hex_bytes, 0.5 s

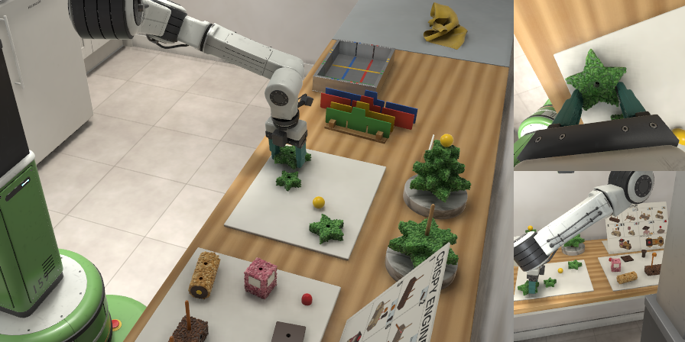R 80 940 1326, 9 99 15, 87 0 -50, 63. Base. Camera 971, 0 60 80, 100 0 0

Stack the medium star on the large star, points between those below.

8B485B3037DF8028DB5F4800800800
